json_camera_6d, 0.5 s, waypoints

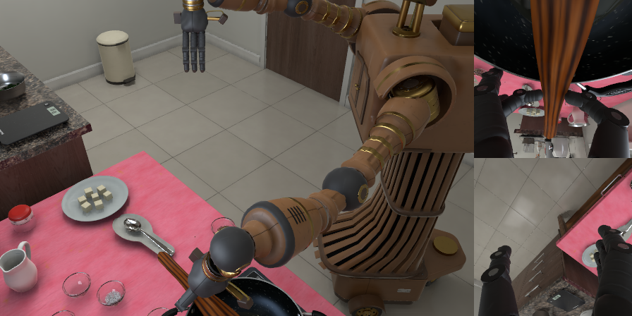R -120 -310 1271, 1 78 63, -4 63 -78, 126, tips 0 -75 145, 23 74 147, 0 74 147, -23 74 147. L -86 280 890, -33 54 77, -61 50 -61, 29, tips 0 25 130, 23 -79 145, 0 -21 130, -23 -78 145. Camera 921, -1 -78 -63
{"right": {"position": [-0.120, -0.310, 1.271], "rotation": [0.999, 0.016, -0.040, -0.041, 0.629, -0.776], "gripper": 0.126, "thumb": [0.000, -0.075, 0.145], "index": [0.023, 0.074, 0.147], "middle": [0.000, 0.074, 0.147], "ring": [-0.023, 0.074, 0.147]}, "left": {"position": [-0.086, 0.280, 0.890], "rotation": [0.716, 0.678, -0.166, -0.613, 0.497, -0.614], "gripper": 0.029, "thumb": [0.000, 0.025, 0.130], "index": [0.023, -0.079, 0.145], "middle": [0.000, -0.021, 0.130], "ring": [-0.023, -0.078, 0.145]}}

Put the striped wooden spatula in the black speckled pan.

{"right": {"position": [-0.121, -0.309, 1.272], "rotation": [0.999, 0.016, -0.040, -0.041, 0.629, -0.777], "gripper": 0.126, "thumb": [0.000, -0.075, 0.145], "index": [0.023, 0.074, 0.147], "middle": [0.000, 0.074, 0.147], "ring": [-0.023, 0.074, 0.147]}, "left": {"position": [-0.090, 0.279, 0.891], "rotation": [0.716, 0.677, -0.167, -0.613, 0.497, -0.614], "gripper": 0.014, "thumb": [0.000, 0.024, 0.130], "index": [0.023, -0.079, 0.145], "middle": [0.000, -0.020, 0.130], "ring": [-0.023, -0.078, 0.145]}}
